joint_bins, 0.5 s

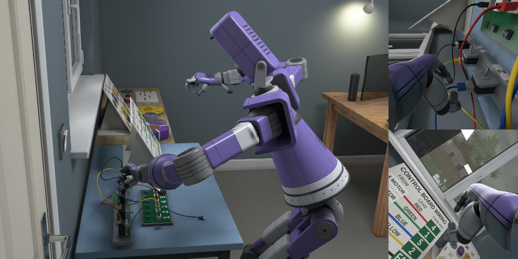R joints 90 115 -70 123 20 3 54, 467 -424 335, 71 -7 -70, 65 44 62, 14, tips 17 27 106, 17 67 108, 7 43 74, -10 40 66. L joints 100 57 -104 107 -23 -26 44, 602 174 103, 81 17 -57, -31 93 -17, 11, tips 17 -29 107, 18 -65 108, 7 -44 72, -10 -40 64. Torso joints 402. Base. Camera 0 1576 843, 20 -92 -32, -97 -22 3

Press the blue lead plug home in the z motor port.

128 128 128 128 128 128 128 37 128 128 128 128 128 128 128 128 128 128 128 128 126 129 130 129 126 128 129 11 129 124 128 128 132 128 128 129 129 128 128 128 128 128 128 128
